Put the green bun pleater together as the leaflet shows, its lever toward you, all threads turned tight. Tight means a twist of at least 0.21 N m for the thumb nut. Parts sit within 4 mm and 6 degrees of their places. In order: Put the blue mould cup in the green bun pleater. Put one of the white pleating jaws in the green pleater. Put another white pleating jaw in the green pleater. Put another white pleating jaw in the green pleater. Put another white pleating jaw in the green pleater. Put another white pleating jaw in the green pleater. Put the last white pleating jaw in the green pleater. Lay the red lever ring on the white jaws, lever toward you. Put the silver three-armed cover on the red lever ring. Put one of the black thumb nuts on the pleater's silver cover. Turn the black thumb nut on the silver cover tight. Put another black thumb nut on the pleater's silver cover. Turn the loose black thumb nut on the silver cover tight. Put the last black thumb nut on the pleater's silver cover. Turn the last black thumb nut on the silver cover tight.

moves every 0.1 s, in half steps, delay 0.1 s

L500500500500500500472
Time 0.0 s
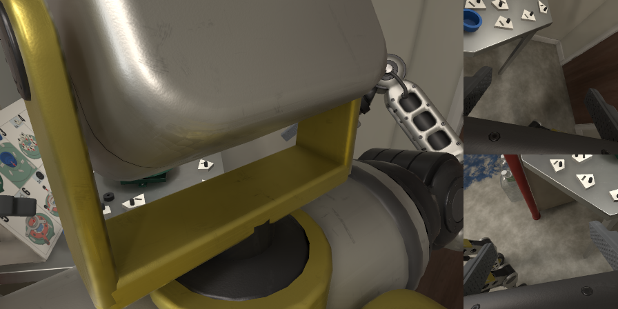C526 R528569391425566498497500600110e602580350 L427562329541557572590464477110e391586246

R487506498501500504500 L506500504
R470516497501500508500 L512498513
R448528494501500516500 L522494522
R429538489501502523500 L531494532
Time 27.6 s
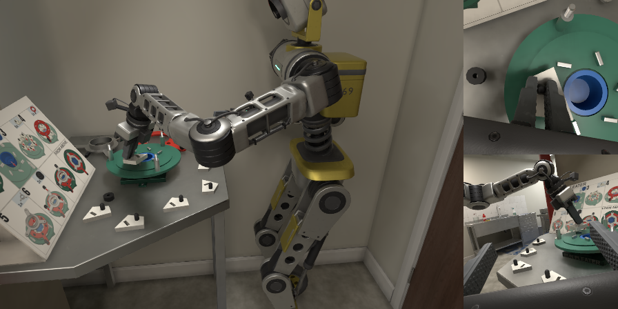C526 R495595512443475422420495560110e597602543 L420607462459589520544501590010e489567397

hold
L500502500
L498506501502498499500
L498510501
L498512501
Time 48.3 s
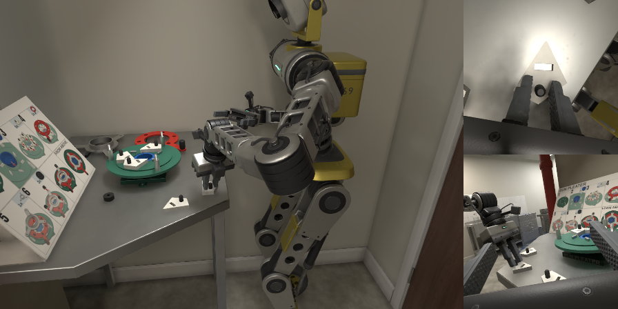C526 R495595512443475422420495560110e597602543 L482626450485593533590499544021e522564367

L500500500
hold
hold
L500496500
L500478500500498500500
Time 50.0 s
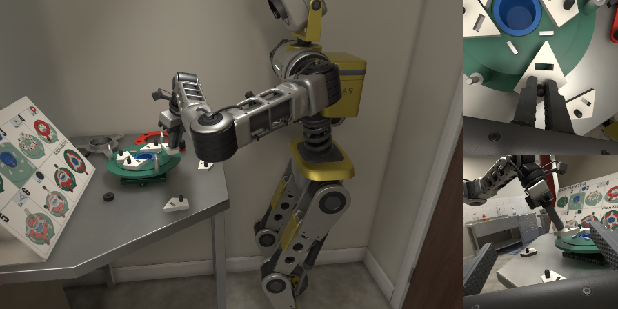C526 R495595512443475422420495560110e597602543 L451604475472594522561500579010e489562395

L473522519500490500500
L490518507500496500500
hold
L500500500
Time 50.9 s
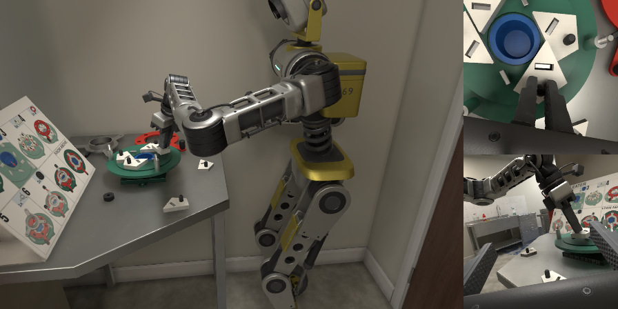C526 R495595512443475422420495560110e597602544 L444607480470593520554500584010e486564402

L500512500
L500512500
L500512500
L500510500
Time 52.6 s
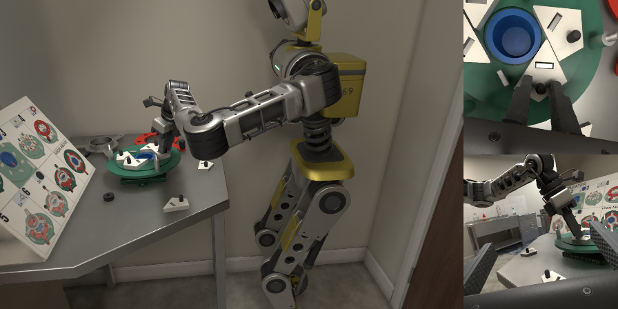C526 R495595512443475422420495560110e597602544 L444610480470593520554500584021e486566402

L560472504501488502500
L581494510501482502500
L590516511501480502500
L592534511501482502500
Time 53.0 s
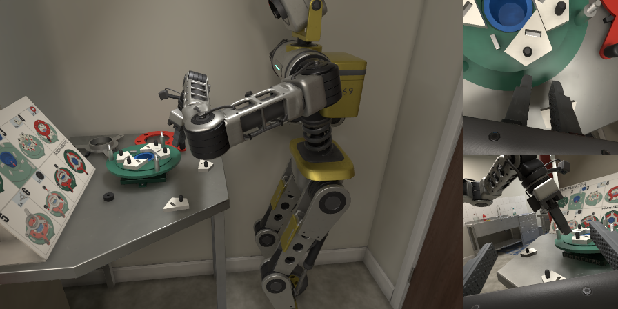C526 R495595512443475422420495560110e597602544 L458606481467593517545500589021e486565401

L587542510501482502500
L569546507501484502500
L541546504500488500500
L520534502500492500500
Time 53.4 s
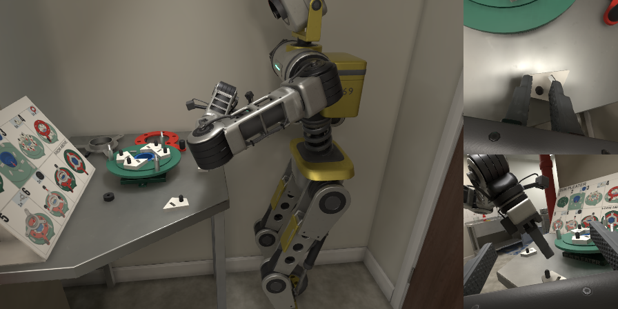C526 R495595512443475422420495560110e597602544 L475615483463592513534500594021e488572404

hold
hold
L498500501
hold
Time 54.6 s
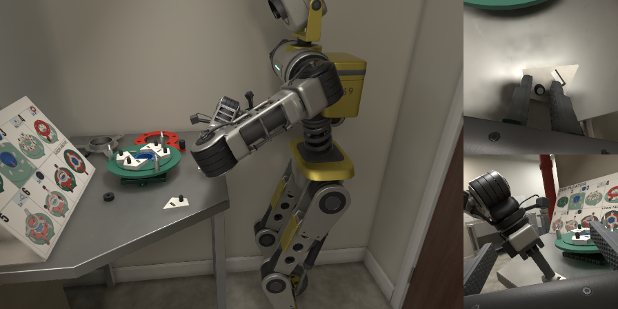C526 R495595512443475422420495560110e597602544 L476625483463592512532500595021e490577405

hold
hold
L501500502
L501500502500500500479
hold
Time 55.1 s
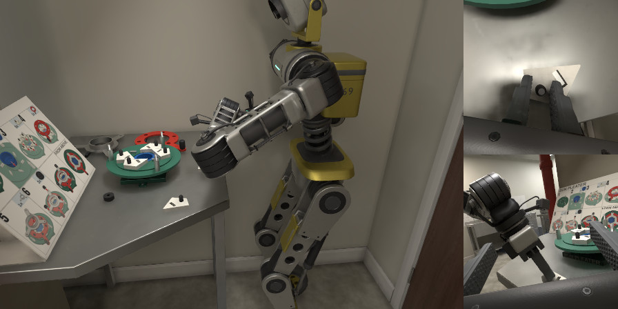C526 R495595512443475422420495560110e597602544 L476626483463592513532500595021e490578404

hold
hold
L500488500499502498500
L500468500
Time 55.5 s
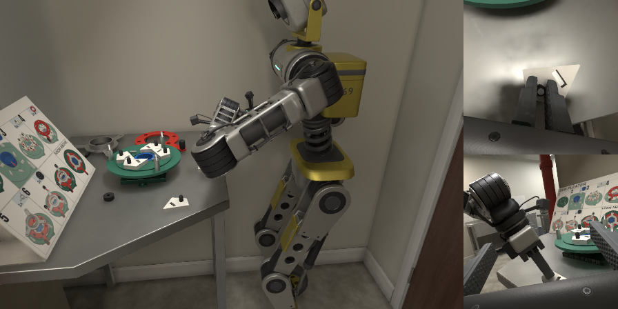C526 R495595512443475422420495560110e597602544 L476626483463592512532500595010e490578404

L492444496500506500500
L480424492501512502500
L463418482500516500500
L447424473500518500500
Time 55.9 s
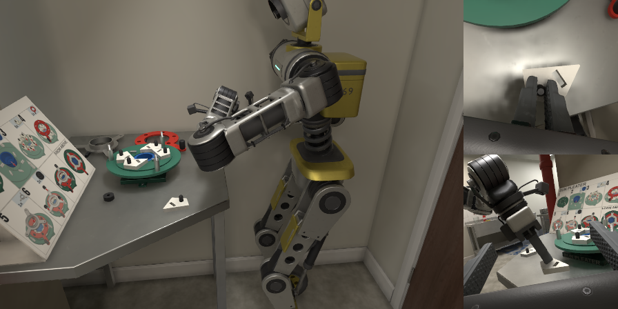C526 R495595512443475422420495560110e597602544 L474614482464592514537500593010e488572403

L433436467500518500500
L423450462500518500500
L418466459500518500500
L413480457501518502500
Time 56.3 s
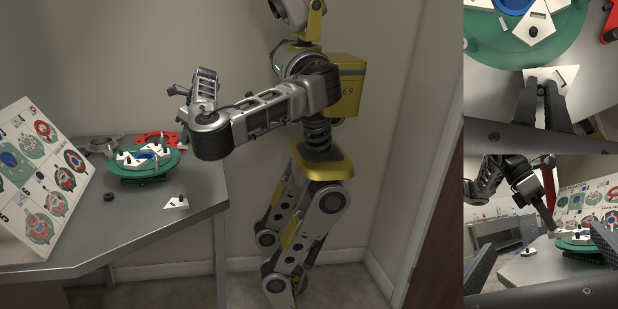C526 R495595512443475422420495560110e597602544 L460600475466592519549500587010e489562395

L415500458501518502500
L422522460499518503500
L440538469499516503500
L469544483500510500500
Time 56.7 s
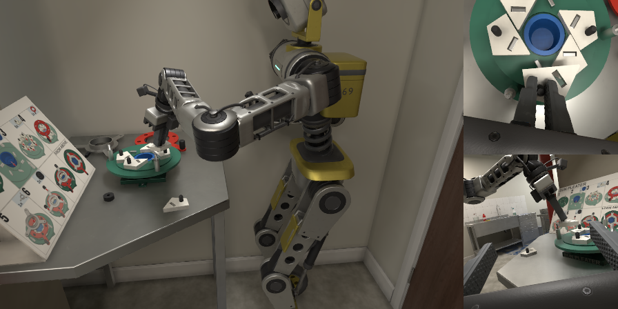C526 R495595512443475422420495560110e597602544 L441600466469592524561500579010e492560390

L490536495500506500500
hold
hold
hold
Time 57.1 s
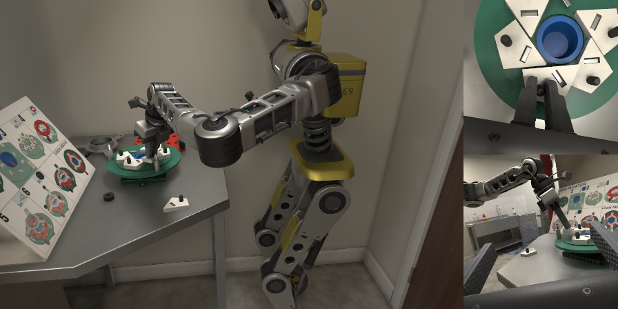C526 R495595512443475422420495560110e597602544 L437607464470592525565500576010e493563390

L501504502
L499508504500502500500
L499510503
L500512500
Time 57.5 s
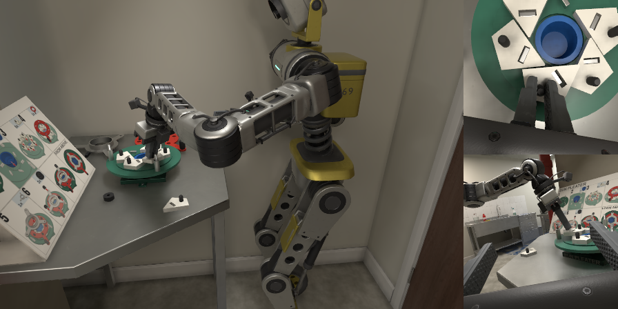C526 R495595512443475422420495560110e597602544 L437608465470592525566500575010e493564390

L500512500
L500512500
L500510500
L500508500
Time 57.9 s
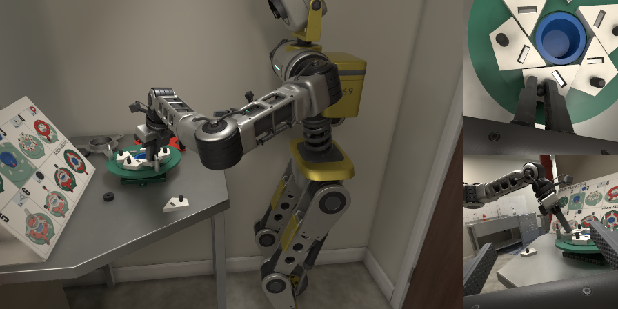C526 R495595512443475422420495560110e597602544 L437611465470592525566500575010e493565391

L500504500
hold
hold
L502502499500500500511
hold
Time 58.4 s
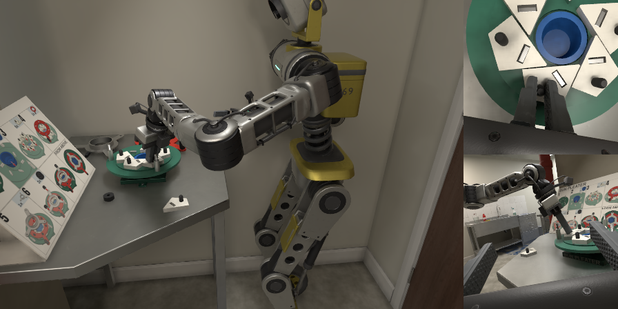C526 R495595512443475422420495560110e597602544 L437611465470592526566500575010e493565391

hold
hold
L501490497e499486496
L504470494e501480491
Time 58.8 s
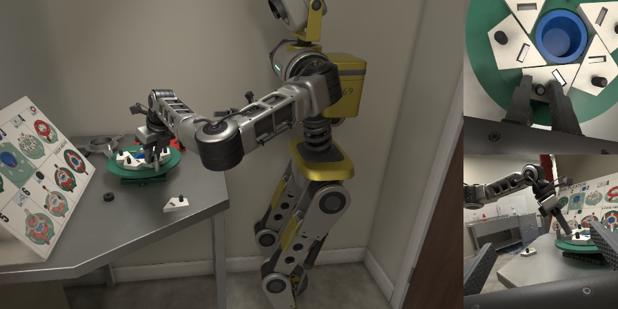C526 R495595512443475422420495560110e597602544 L437611464470592526566500575021e493565390

L509448489e504476486
L513430483501498502500
L526436469
L544464446500498500500
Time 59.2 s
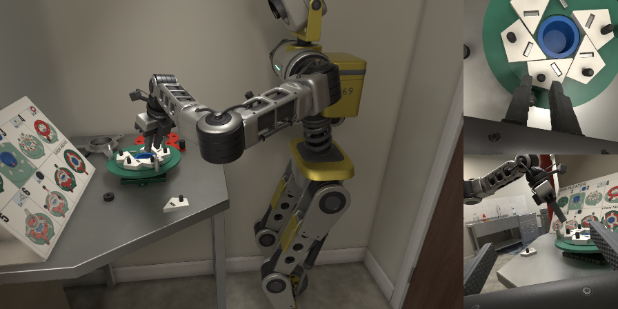C526 R495595512443475422420495560110e597602544 L440599461469592526565501576021e494560387

L554498432502498499500
L558524431503498501500
L555540434
L551550437500498500500
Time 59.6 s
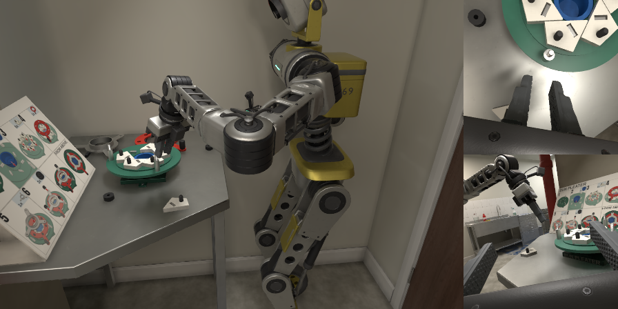C526 R495595512443475422420495560110e597602544 L451600447468591526564500577021e507558375

L549556442500498500500
L544560448500498500500
L533556460500498500500
L519548475500498500500
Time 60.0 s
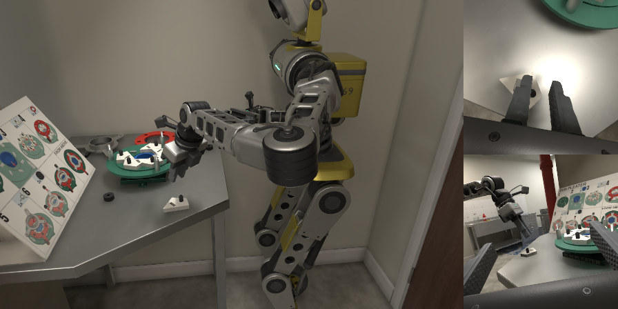C526 R495595512443475422420495560110e597602544 L462613434467591526563501578021e526559364

L507532489
L501514497
hold
L500500500
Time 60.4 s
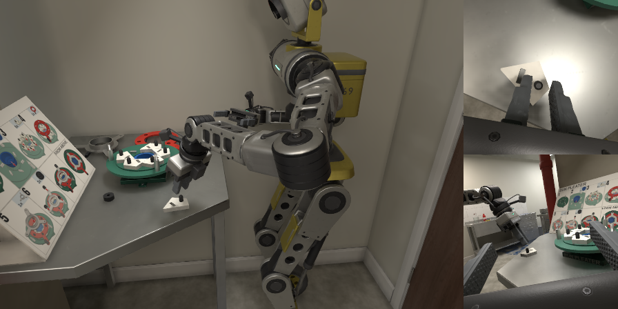C526 R495595512443475422420495560110e597602544 L463618432467591526562501578021e528560364

hold
L500506500
L498520501502500499500
L496528501
L499526503
L498522501
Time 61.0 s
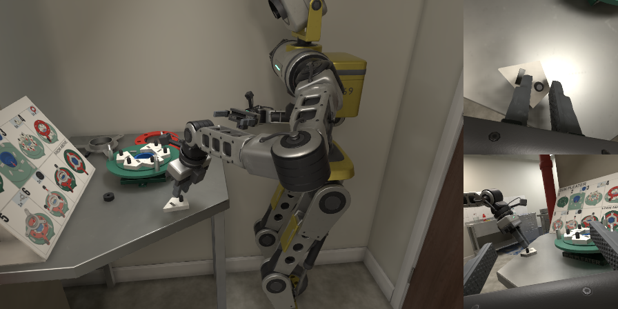C526 R495595512443475422420495560110e597602544 L463621433467591526562500578021e528561364

L500518500
L500514500
hold
hold
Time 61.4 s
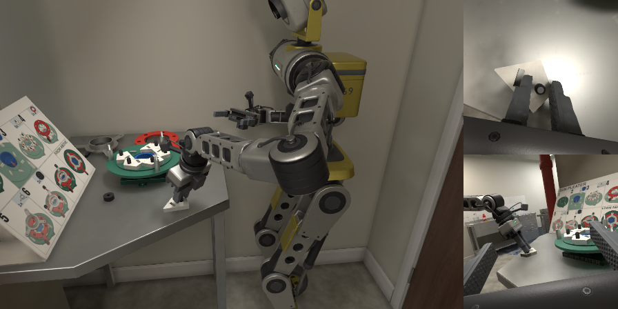C526 R495595512443475422420495560110e597602544 L463625433467591526562500578021e527563365

hold
L500500500501500502479
hold
hold
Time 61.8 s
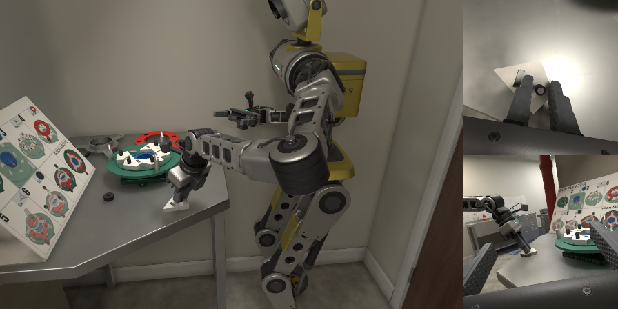C526 R495595512443475422420495560110e597602544 L463626433467590527562500578011e527563365

hold
L500488500
L500464500499498498500
L494438506500490500500e491478499
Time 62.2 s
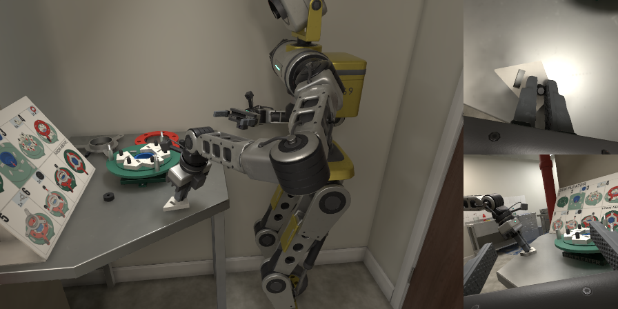C526 R495595512443475422420495560110e597602544 L463624433467591526562500578010e528562364

L486416515500480500500
L476410529500474500500
L463416543500472500500
L453428557500472500500
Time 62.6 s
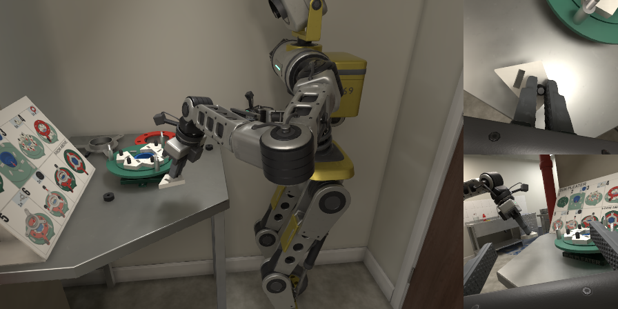C526 R495595512443475422420495560110e597601543 L458604439463591520547500588010e518559368

L445438566500472500500
L442450573500472500500
L438462576500472500500e405484585
L437472579500474500500e415482590
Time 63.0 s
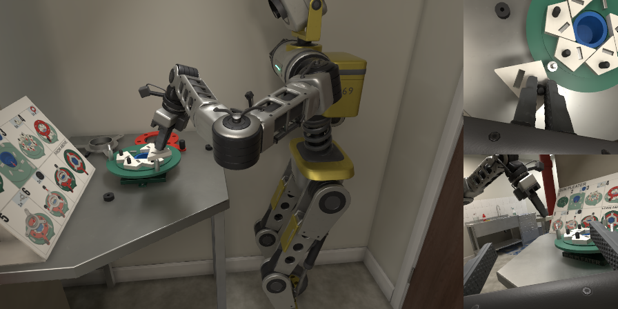C526 R495595512443475422420495560110e597601543 L447593452460591513529500596010e501559379

L435480580501474502500
L436490581501472502500
L436498581500472500500
L438510581500472500500
